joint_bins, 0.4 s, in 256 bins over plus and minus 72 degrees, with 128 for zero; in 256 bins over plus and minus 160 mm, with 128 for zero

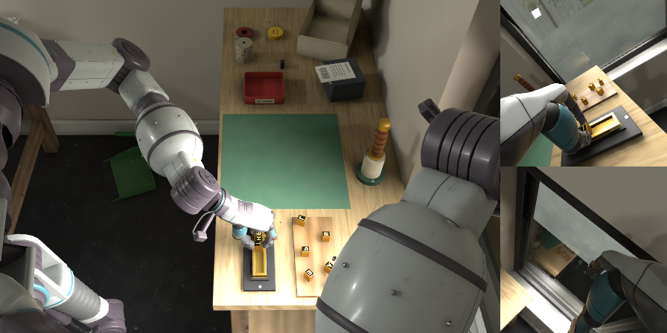R joints 97 48 -60 94 -114 92 -141, 756 -276 590, 0 0 -100, 100 0 0, 119, tips 21 -14 152, 30 130 154, 6 130 155. L joints 41 45 -74 126 3 -76 74, 495 68 57, 12 -3 -99, -99 10 -12, 4, tips 22 -41 152, 24 -75 154, 9 -56 79. Torso joints 567. Base. Camera 344 -610 1244, 12 61 -78, 98 -18 1

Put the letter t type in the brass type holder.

128 128 128 128 128 128 128 255 128 128 128 128 128 128 128 128 128 131 126 129 125 140 126 124 0 128 128 128 128 128 128 128 128 128 128 128 128 128
